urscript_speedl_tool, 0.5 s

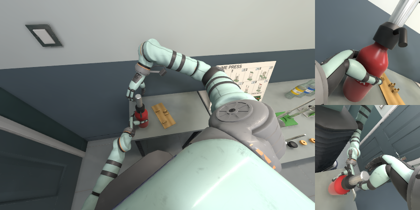R -82 384 330, 1 100 0, -72 1 -70, 43, tips 13 12 105, 17 67 105, 3 67 105. L -75 577 329, 78 27 56, 58 2 -82, 73, tips 19 -3 106, 21 -89 102, 8 -88 106. Base. Head -36 52. Camera 668, 2 81 59, 100 -3 0

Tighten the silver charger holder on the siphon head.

speedl(in_tool([-0.006, 0.001, 0.016, -0.01, -0.01, 0.00]), a=5) # right
rq_move(177) # right
set_thumb([0.001, 0.028, -0.004]) # right
set_index([0.000, -0.022, -0.002]) # right
set_middle([0.000, -0.016, -0.002]) # right
speedl(in_tool([0.000, 0.000, 0.000, 0.00, 0.00, 0.00]), a=5) # left
rq_move(73) # left
set_thumb([0.000, 0.000, 0.000]) # left
set_index([0.000, 0.000, 0.000]) # left
set_middle([0.000, 0.000, 0.000]) # left
set_base([0.000, 0.000, 0.000])
set_head([0.00, 0.00])
